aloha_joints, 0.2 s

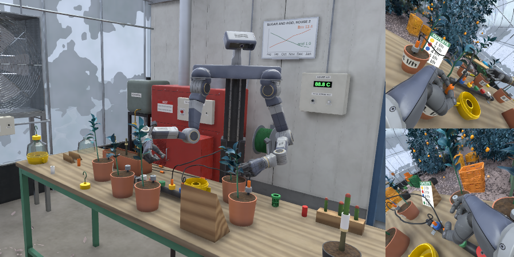R joints 28 22 24 73 55 -86 -15, 514 -333 186, 21 82 -54, 97 -25 -1, 13, tips 17 27 107, 18 67 108, 6 43 74, -10 40 66, -22 39 60. L joints 68 20 -82 76 100 -51 -15, 473 40 160, -16 -93 -33, -99 17 -2, 1, tips 19 -35 106, 19 -57 108, 6 -46 62, -10 -44 56, -22 -42 51. Torso joints 763. Base. Camera 1997 62 624, -97 -16 -18, -17 99 3
[1.194, 0.348, -1.427, 1.319, 1.747, -0.888, -0.262, 0.01, 0.019, -0.035, 0.106, 0.019, -0.057, 0.108, 0.006, -0.046, 0.062, -0.010, -0.044, 0.056, -0.022, -0.042, 0.051, 0.489, 0.387, 0.411, 1.276, 0.968, -1.506, -0.261, 0.14, 0.017, 0.027, 0.107, 0.018, 0.067, 0.108, 0.006, 0.043, 0.074, -0.010, 0.040, 0.066, -0.022, 0.039, 0.060, 0.763, 0.000, 0.000, 0.000]

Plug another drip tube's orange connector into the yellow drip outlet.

[1.195, 0.348, -1.426, 1.318, 1.746, -0.889, -0.262, 0.00, 0.021, -0.057, 0.093, 0.025, -0.033, 0.087, 0.006, -0.046, 0.062, -0.010, -0.044, 0.056, -0.022, -0.042, 0.051, 0.489, 0.386, 0.411, 1.277, 0.969, -1.506, -0.262, 0.14, 0.017, 0.027, 0.107, 0.018, 0.067, 0.108, 0.006, 0.043, 0.074, -0.010, 0.040, 0.066, -0.021, 0.039, 0.059, 0.763, 0.000, 0.000, -0.001]
